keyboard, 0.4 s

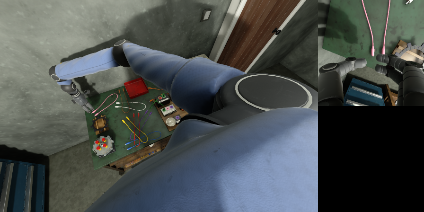R -566 849 505, 0 100 0, 72 1 -69, 22, tips 0 -23 159, 15 21 160, -15 22 160. Base. Head -39 58. Camera 1742, 0 85 53, 100 0 0

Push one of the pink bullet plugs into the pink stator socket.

> d11 f18 w8 k2 q2 l3 x1
